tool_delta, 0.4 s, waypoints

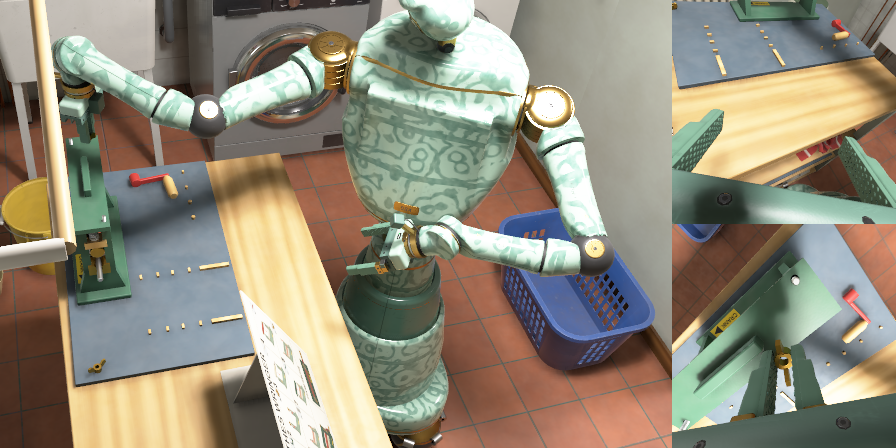R -438 1230 1426, 1 100 1, 21 -1 98, 15. L 177 1349 1237, -81 53 25, 28 -1 96, 110. Base. Camera 1532, 7 71 70, 100 -9 0

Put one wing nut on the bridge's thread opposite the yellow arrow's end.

R541525520500501486485 L500500500 B500500500
